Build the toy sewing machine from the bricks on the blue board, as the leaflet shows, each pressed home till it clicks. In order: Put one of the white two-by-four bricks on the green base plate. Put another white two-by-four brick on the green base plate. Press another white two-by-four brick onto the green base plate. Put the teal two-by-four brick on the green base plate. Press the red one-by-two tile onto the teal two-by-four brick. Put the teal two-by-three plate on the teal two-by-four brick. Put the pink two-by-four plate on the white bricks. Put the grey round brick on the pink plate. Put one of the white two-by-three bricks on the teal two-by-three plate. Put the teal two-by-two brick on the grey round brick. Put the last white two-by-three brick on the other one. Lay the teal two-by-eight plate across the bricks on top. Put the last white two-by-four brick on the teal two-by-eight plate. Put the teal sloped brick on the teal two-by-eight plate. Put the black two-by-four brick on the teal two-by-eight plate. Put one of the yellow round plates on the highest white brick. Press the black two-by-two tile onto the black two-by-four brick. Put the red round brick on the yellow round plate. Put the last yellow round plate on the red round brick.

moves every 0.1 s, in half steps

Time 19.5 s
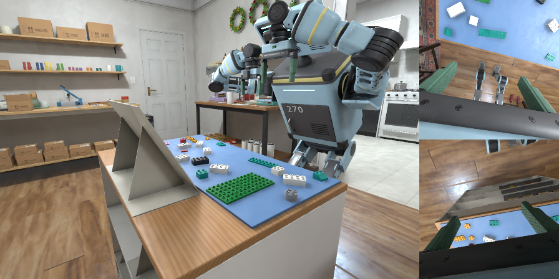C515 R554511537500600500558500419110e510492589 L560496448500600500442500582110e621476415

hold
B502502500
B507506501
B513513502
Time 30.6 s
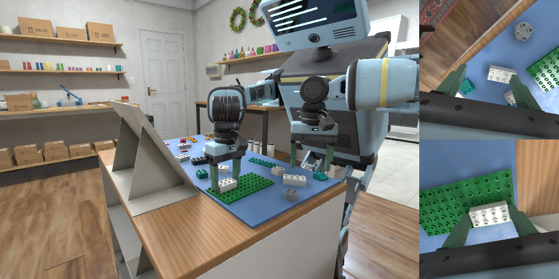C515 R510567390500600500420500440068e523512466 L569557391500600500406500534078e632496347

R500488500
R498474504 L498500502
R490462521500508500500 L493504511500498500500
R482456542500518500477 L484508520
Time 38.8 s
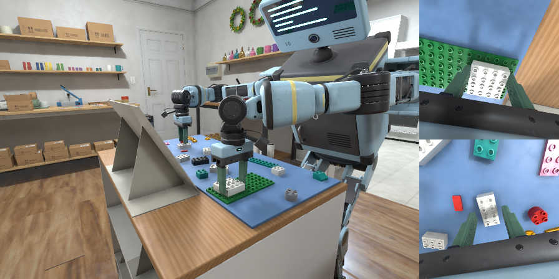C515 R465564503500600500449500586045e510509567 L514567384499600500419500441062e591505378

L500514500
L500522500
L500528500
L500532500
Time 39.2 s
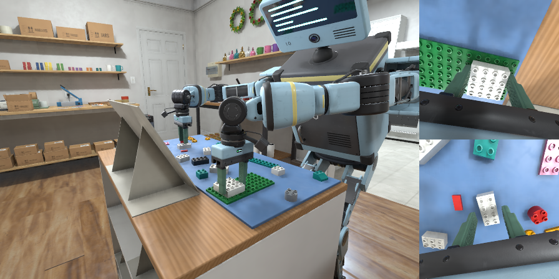C515 R466564503500600500449500586045e510509566 L514568384499600500419500441062e591506378

L500528500
hold
hold
R500510498 L500516500
R502520498 L500506500
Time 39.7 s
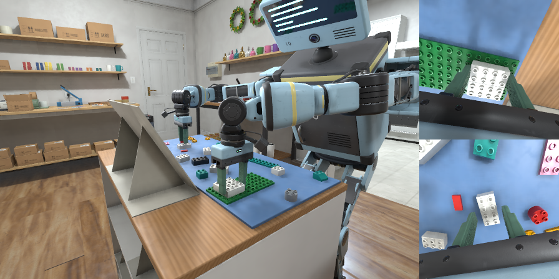C515 R466565503500600500449500586045e510510567 L514568384499600500419500441062e590506378

R500524500 L500504500
R500520500 L500502500500500500510
R500514500 L500502500500500500506
R500508500
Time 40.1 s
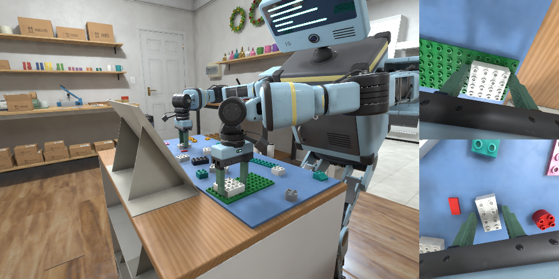C515 R466569503500600500449500586045e510511567 L514568384500600500419500441070e591506378

R500504500
hold
hold
R500500500500500500460
R500500500500500500460
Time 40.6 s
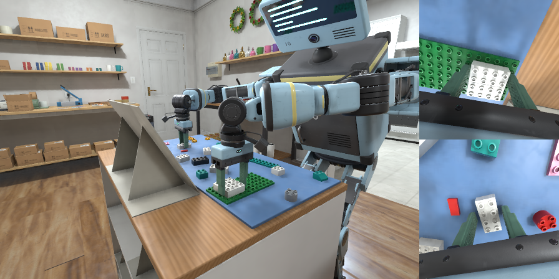C515 R466569503500600500449500586045e510511567 L514568384499600500419500441068e591506378

R500500500500500500460
R500500500500500500469
L500498500
L500488500
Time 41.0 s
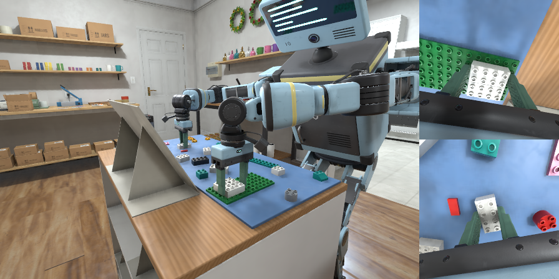C515 R466569503500600500449500586030e510511567 L514568384499600500419500441068e591506378

R500498500 L502476500
R500488498 L517460490500498500500
R501474494 L536452478500496500477
R515466472 L563464464500492500500
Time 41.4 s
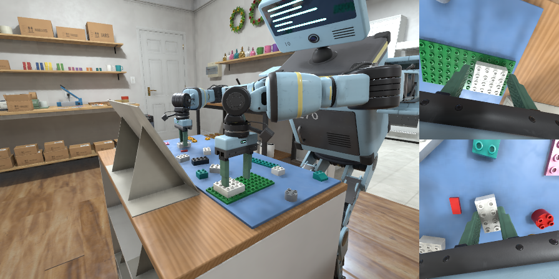C515 R466567503500600500449500586030e510510566 L517560382499600500420499440063e594501373

R531464445 L582484454500488500500
R543474423 L589496447502486500500
R547486411500498500500e475502446 L589498447502488498500e586488435
R551494406500496500500e474502436 L589496449500488498500
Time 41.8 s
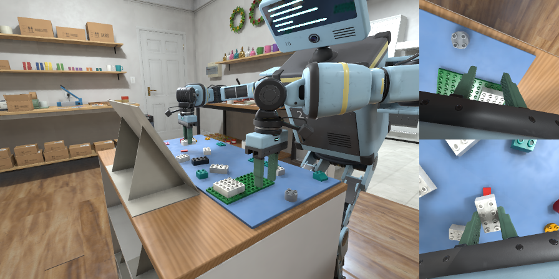C515 R474561488500600500449499586030e506511558 L536558372499600500426499433045e612498357

R551494406 L589496449500488498500
R553496406500498500500 L591498449502488500500
R551494406500498500500 L589498449502488500500
R551494406500496498500 L587496449500488498500
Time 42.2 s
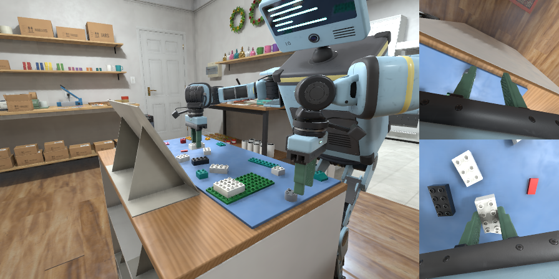C515 R485560468499600501447499585030e501512543 L555557361499600500432499427045e631497347

R551494406 L582496452500488498500
R551496406498498500500 L568502461500490500500
R551496404e497498410 L553510471
R551496406500498500500 L530516483
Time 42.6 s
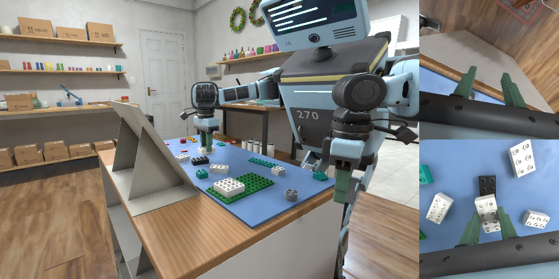C515 R496559447500600500445500584030e499514524 L570558352499600500437499422045e647498343

R551494406500496500500 L511516493
R551496406 L502512498
R551494406498498500500
R553494406498496500500
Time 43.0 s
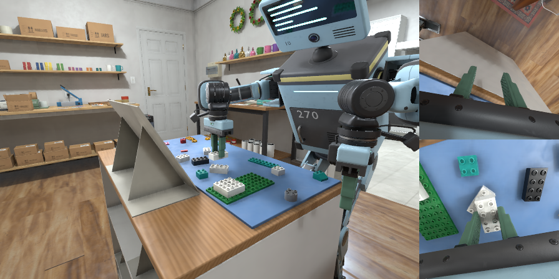C515 R508558427500600501444500583030e502513503 L571560351499600500437499422045e648499343

R551494406
R549496409
R548496413500498500500
R541502428
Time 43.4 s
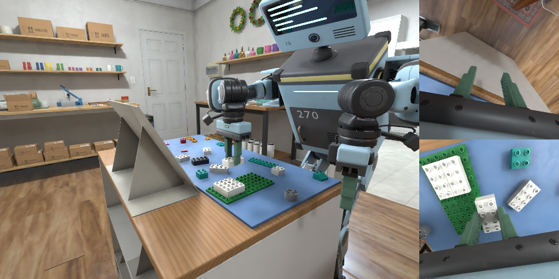C515 R518557408500600501442500582030e510512483 L571560351499600500437499422045e648499343

R531510445498498502500
R517516468
R507518487
hold
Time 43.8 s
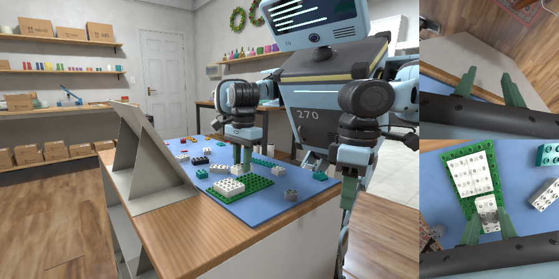C515 R523560400500600500441500581030e515513476 L571560351499600500437499422045e648499343

hold
hold
hold
R498506502
R498512504502498498500
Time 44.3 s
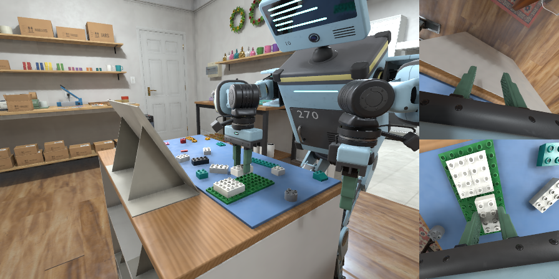C515 R523560400499600500441500581030e515513476 L571560351499600500437499422045e648499343

R500520502
R500524500500498500500
R500524500
R498516500
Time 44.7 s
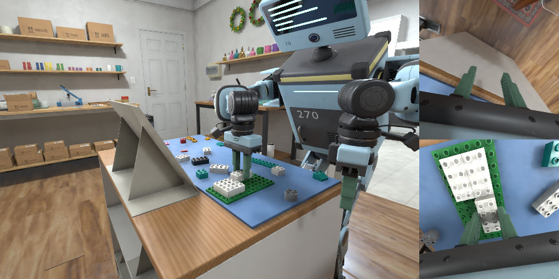C515 R523565400500600501440500580030e515515477 L571560351499600500437499422045e648499343

R498510498
R500508498
R502508500
R500508500
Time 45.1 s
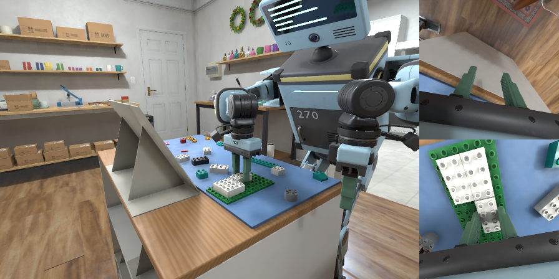C515 R523567400500600501440500580030e516516476 L571560351499600500437499422045e648499343

R500514500
R500522502 L500500500
R500528502
R500532502
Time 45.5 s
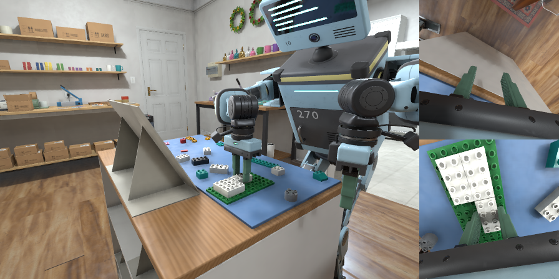C515 R523568400500600500440500580030e516517477 L572560351499600500437499422045e648499343

R500528502
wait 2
R500516502
R500504502
R500502502
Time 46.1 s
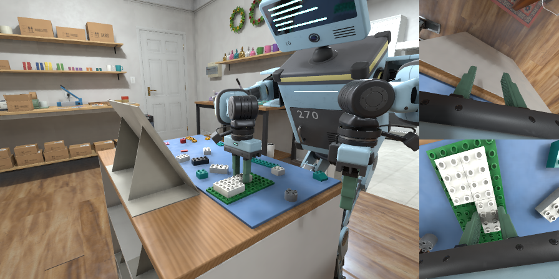C515 R523568400500600500440500580030e515517477 L571560351499600500437499422045e648499343

R500500500502500500510
R500500500502500500506
hold
hold
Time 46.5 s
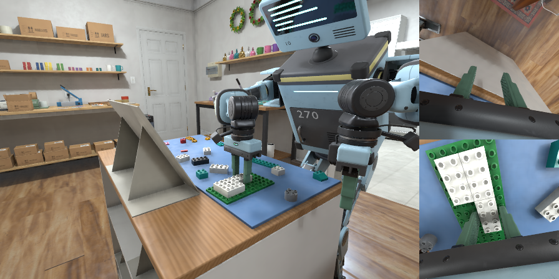C515 R523568400500600501440499580036e516517476 L571560351499600500437499422045e648499343

R500496500
R500486500
R498474502500502500500
R493462511500508500500
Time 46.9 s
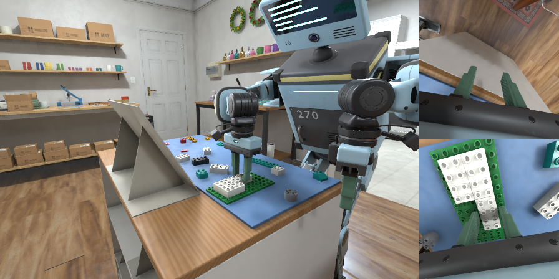C515 R522565400500600501441499581036e515515476 L571560351499600500437499422045e648499343

R486460520500518500503
R483472528500528500500
R479490532500534500500
R479500532500538500500
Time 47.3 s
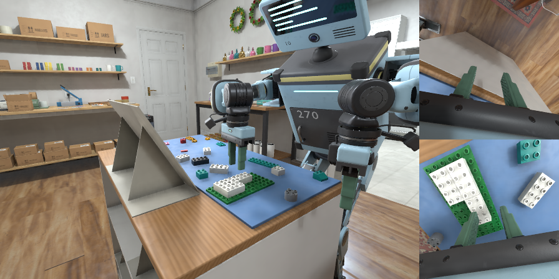C515 R519559405500600501457499590039e512513482 L571560351499600500437499422045e648499343

R479504532500538500500
R479504532500538500500
R479504534500538500500
R479504534500538500500
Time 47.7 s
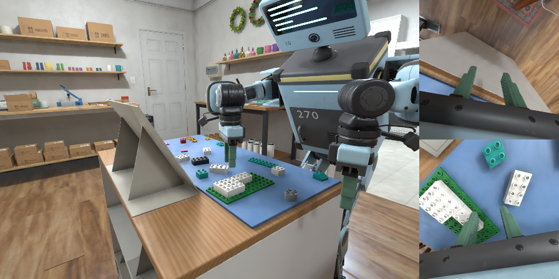C515 R514560412500600500484500599039e508515489 L571560351499600500437499422045e648499343

R479504532500536500500
R479504532502536500500
R479506534502538500500
R480510536500534500500
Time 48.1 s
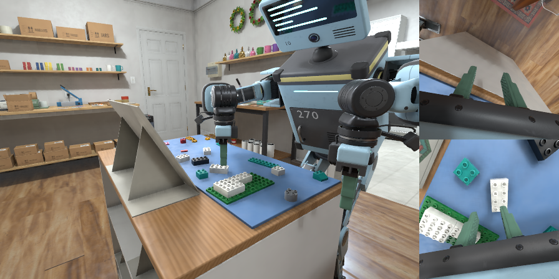C515 R510561420500600501512499599039e505517496 L571560351499600500437499422045e648499343

R480514536500528500500
R484518524500516500500
R493518511
R498512502
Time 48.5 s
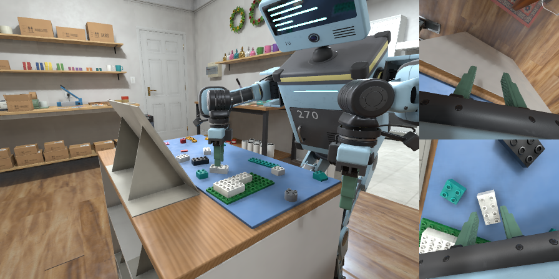C515 R507564425500600501525499597039e504519501 L571560351499600500437499422045e648499343

hold
hold
hold
R500502502500500500491
R500506502
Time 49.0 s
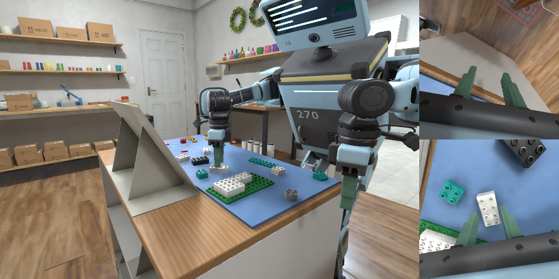C515 R507565425500600501525499597032e504519501 L571560351499600500437499422045e648499343

R500508502
R500506502
R500504500
hold
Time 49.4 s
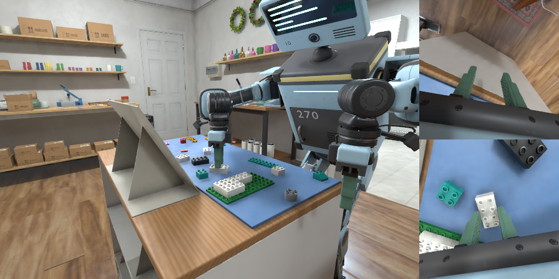C515 R507566425500600501525499597030e504520502 L571560351499600500437499422045e648499343

hold
R500502500500498500492
hold
hold
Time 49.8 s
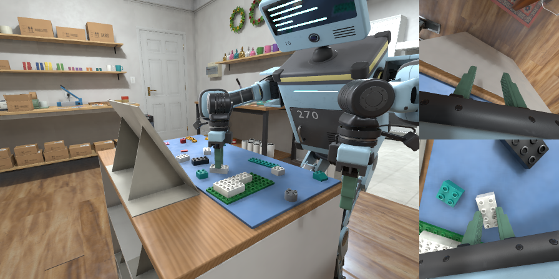C515 R507566425500600501524499597025e504520502 L571560351499600500437499422045e648499343

R500500500500500500495
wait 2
R500498500
R500488500
R502474498500498500500
R511464485500488500500
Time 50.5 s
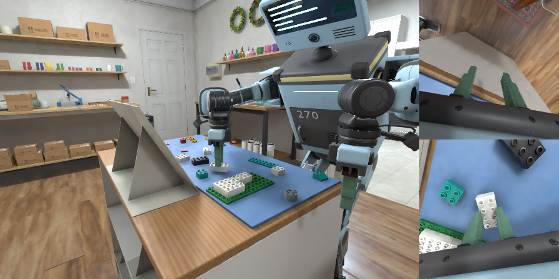C515 R507564425500600501524499597025e504519501 L571560351499600500437499422045e648499343

R519462472500476500500
R524470463500468500500
R526480459500466500500
R528486457500464500500
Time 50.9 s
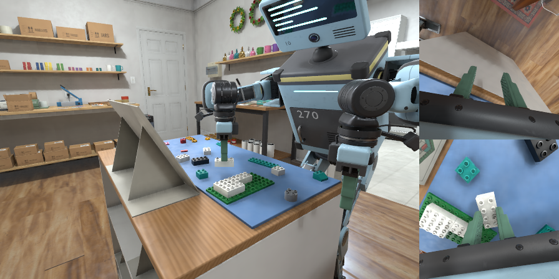C515 R512557418500600501503499600025e506515494 L571560351499600500437499422045e648499343

R528490457500464500500
R528492457500464500500
R528492457500462500500
R530492457500462500500
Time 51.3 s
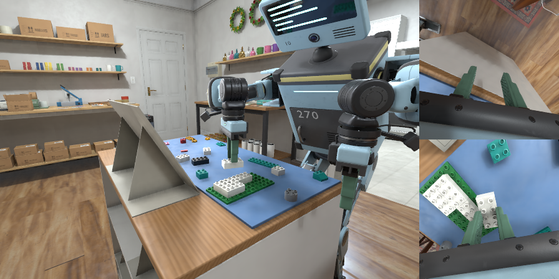C515 R518555409500600501475499597025e510512484 L571560351499600500437499422045e648499343

R530492457498464500500
R530492457498464500500
R530494457500464500500
R530500457500470500500
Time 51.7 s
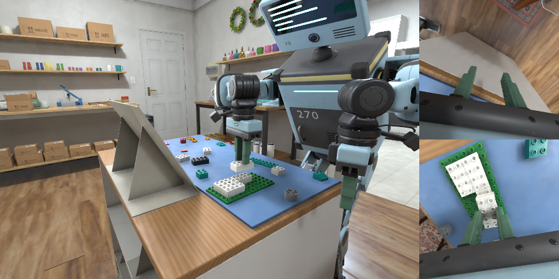C515 R524554399500600501450499586025e515510475 L571560351499600500437499422045e648499343

R528506459500478500500
R517514472498488500500
R507518489
hold
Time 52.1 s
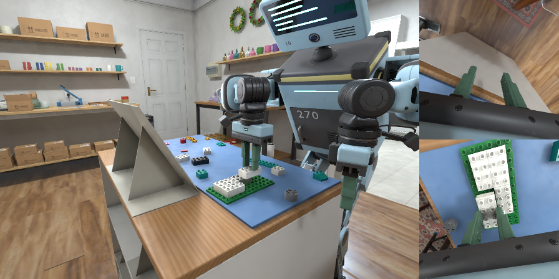C515 R528556393500600500441500580025e520511470 L571560351499600500437499422045e648499343

R498504500500500500500
hold
hold
R500504500
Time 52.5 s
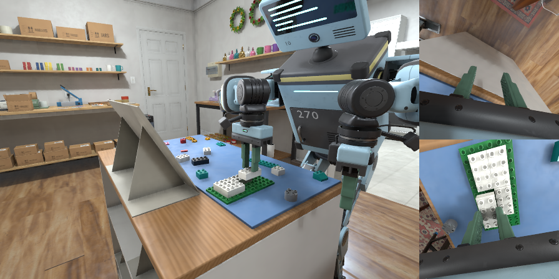C515 R528557393500600500441500580025e520511470 L571560351499600500437499422045e648499343

R500510500500498500500
R500520500
R500526500
R498524500
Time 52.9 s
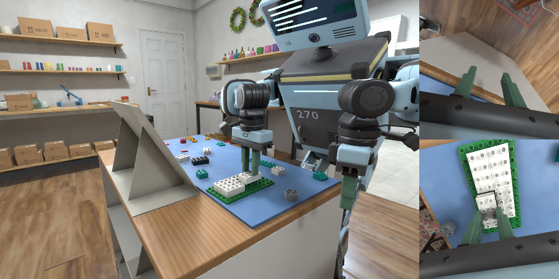C515 R528561393500600500440500580025e520513470 L571560351499600500437499422045e648499343

R496518500
R498512500
R500508502
R500506500
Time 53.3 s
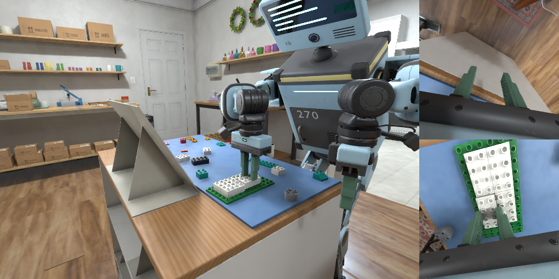C515 R528564393500600500440500580025e520514470 L571560351499600500437499422045e648499343

R500506500
R500504500
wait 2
R500500500
R500500500500500500510
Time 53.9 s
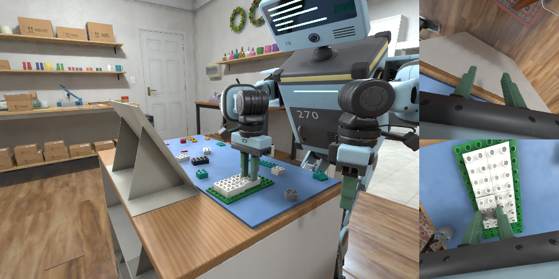C515 R528564393499600500440500580025e520514470 L571560351499600500437499422045e648499343

R500500500500500500506
hold
hold
R500498500
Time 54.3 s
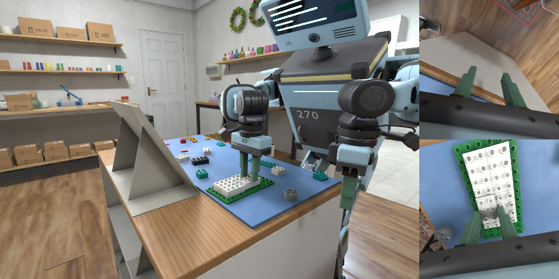C515 R528564393499600500440500580031e520514470 L571560351499600500437499422045e648499343

R500492500
R500488500
R500490500
hold
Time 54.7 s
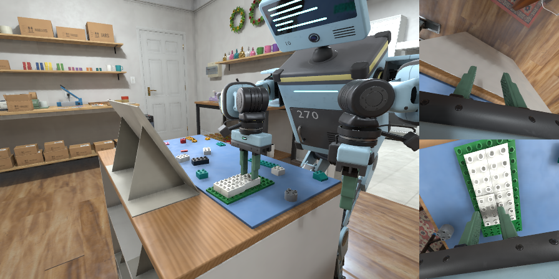C515 R527562393499600500440500580031e520513470 L571560351499600500437499422045e648499343

hold
R500500500500500500478
hold
R500502500
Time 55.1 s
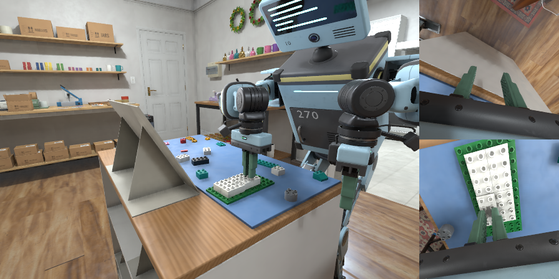C515 R528562393499600500440500580008e520513470 L571560351499600500437499422045e648499343

hold
hold
R500504500
R500508500
